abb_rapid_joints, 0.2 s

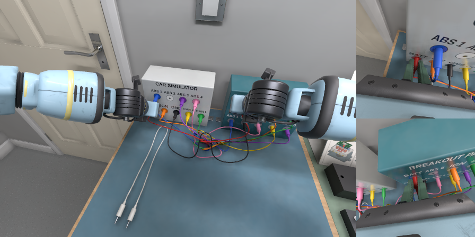R joints 111 43 -92 111 -138 81 85, 604 -216 131, 65 -15 -74, -21 -98 1, 12. L joints 126 22 -125 88 -130 40 83, 673 105 64, 65 -15 -74, -21 -98 1, 11. Torso joints 407. Base. Head 0 46. Camera 195 0 514, 70 0 -72, 0 -100 0
T_ROB_R: MoveAbsJ [111.0,43.1,-92.4,110.7,-138.0,80.5,85.4], vmax, fine, tool0;
T_ROB_R: g_MoveTo 11.9;
T_ROB_L: MoveAbsJ [125.7,21.7,-125.3,87.9,-129.6,39.7,83.1], vmax, fine, tool0;
T_ROB_L: g_MoveTo 11.4;
Set_torso [407.4];
Set_base [0.0,0.0,0.0];
Set_head [0.0,45.8];

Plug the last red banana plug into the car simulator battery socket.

T_ROB_R: MoveAbsJ [110.8,43.3,-92.5,111.2,-138.6,80.6,85.9], vmax, fine, tool0;
T_ROB_R: g_MoveTo 25.8;
T_ROB_L: MoveAbsJ [125.7,21.9,-125.3,88.3,-129.7,39.9,83.3], vmax, fine, tool0;
T_ROB_L: g_MoveTo 26.4;
Set_base [-0.2,0.0,0.0];
